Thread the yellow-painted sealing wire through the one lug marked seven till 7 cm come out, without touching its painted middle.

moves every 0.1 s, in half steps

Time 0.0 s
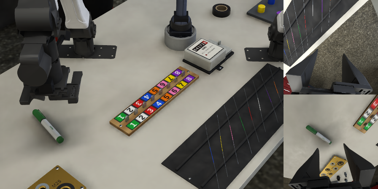C542 R446678443501600501600499493075 L593681435499600500600501494075

R500500500500500500460
R517498494494504501460
R543498487486508504460
R583496484477510504465
R628494488471512504500
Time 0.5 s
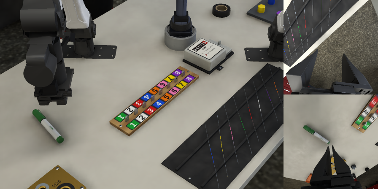C542 R451679443501600499600499493010 L593682435499600500600501494075

R661490490467510504500
R677490487464510503500
R681496483466510502500
R683504478469510503500
R684510480470512503500
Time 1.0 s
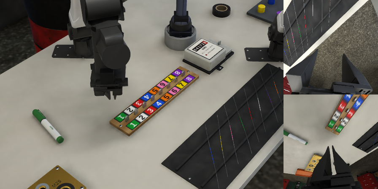C542 R481678443500599484600499496010 L593682435499600500600501494075

R687512485470510503500
R686516483470510503500
R685522481469510503500
R683528482469510503500
R681534483468508502500
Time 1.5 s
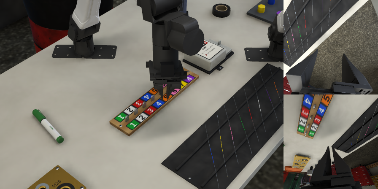C542 R512681444500596471600500498010 L593681435499600500600501494075

R676542486470508501500
R669550489471506500500
R650554491473504499500
R630556491478504499500
R600552492482504499500
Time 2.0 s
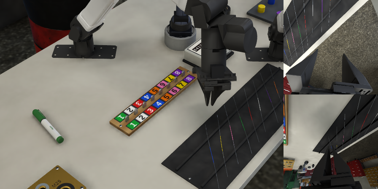C542 R538689445500592460600500500010 L593681435499600500600501494075

R573542491485504500500
R548530489
R530518489491504500500
hold
hold
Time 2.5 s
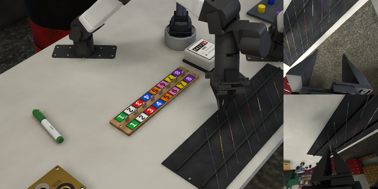C542 R545693445500590457600500500010 L593681435499600500600501494075

hold
R508508490
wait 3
R502504486497506493500
R497506484497510488500
R492540486503512492500
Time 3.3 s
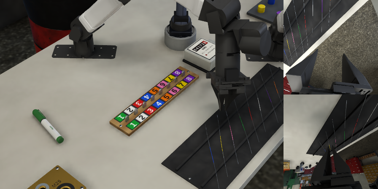C542 R545692444501590456600499499010 L593681435499600500600501494075

R485576496508514498500
R482578499509514500500
R490570498508512498500
R496562502
R499554503506508499500
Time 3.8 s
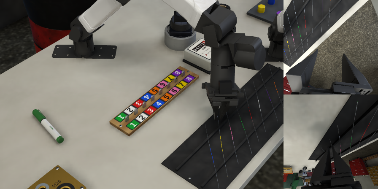C542 R542701444498591458600499494010 L593681435499600500600501494075

R499546503
hold
hold
hold
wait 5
R496528502504504500491
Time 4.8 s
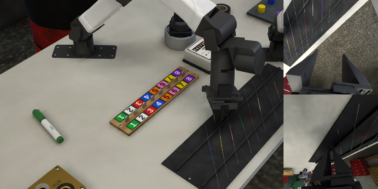C542 R543703444498591458600499493010 L593681435499600500600501494075

hold
hold
hold
hold
hold
R504474500488492499500
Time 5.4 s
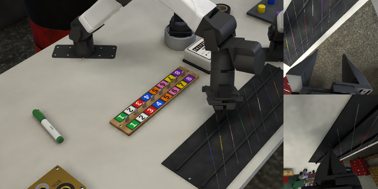C542 R543703444498591458600499492000 L593681435499600500600501494075

R511426506474476496500
R512398536470448492500
R507378569470420487500
R495384604475400485500
R479414626482392484500
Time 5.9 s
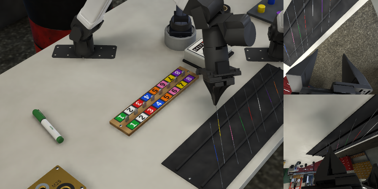C542 R541692454512587451598497519000 L593681435499600500600501494075

R461458636491392489500
R449500638497398497500
R451526624501410502500
R462532601503424501500
R475528571502442499500
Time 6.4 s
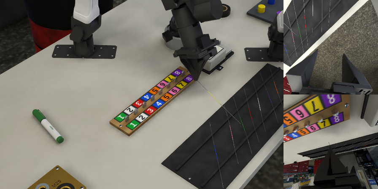C542 R530693475532587463579497561000 L593681435499600500600501494075

R486522546501458497500
R495514527500470496500
hold
hold
hold
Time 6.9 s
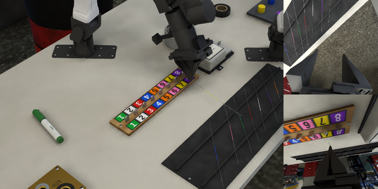C542 R528696479535588469570497571000 L593681435499600500600501494075

hold
hold
hold
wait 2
R500498504498498495500
R495504504
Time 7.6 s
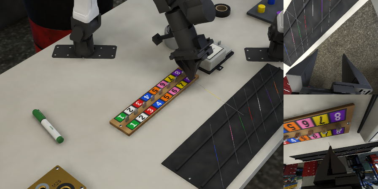C542 R528696479537588469570496572000 L593681435499600500600501494075

R488512508
R483516510498500496500
R481516506
R484512503498502496500
R490504498
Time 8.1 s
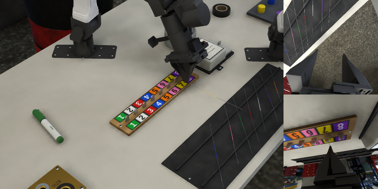C542 R525700480535588469570497571000 L593681435499600500600501494075

hold
hold
hold
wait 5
R489500505501500502500
R483504512505500506500
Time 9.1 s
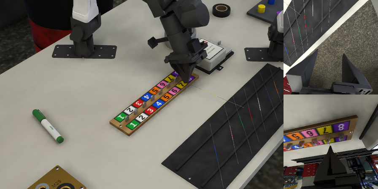C542 R525700480536588469570497571000 L593681435499600500600501494075

R478506514506500508500
R477504517
R486494517
R497482517503500501500
R502478514
